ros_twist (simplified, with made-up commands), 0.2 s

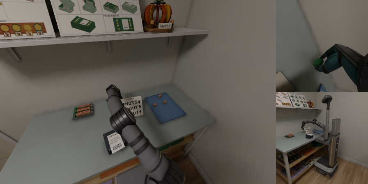R 679 37 109, 0 -42 -91, 100 -1 0, 11, tips 13 23 104, 13 54 105, 6 38 53. Base. Camera 21 125 676, 74 -28 -62, -36 -93 0

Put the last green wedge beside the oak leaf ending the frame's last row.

twist: {linear: {x: -0.001, y: 0.002, z: 0.001}, angular: {x: 0.00, y: 0.00, z: 0.00}}
gripper: {position: 0.000}
thumb: {thumb_x: 0.000, thumb_y: 0.000, thumb_z: 0.000}
index: {index_x: 0.000, index_y: 0.000, index_z: 0.000}
middle: {middle_x: 0.000, middle_y: 0.000, middle_z: 0.000}
cmd_vel: {linear: {x: 0.005, y: 0.131}, angular: {z: 0.00}}
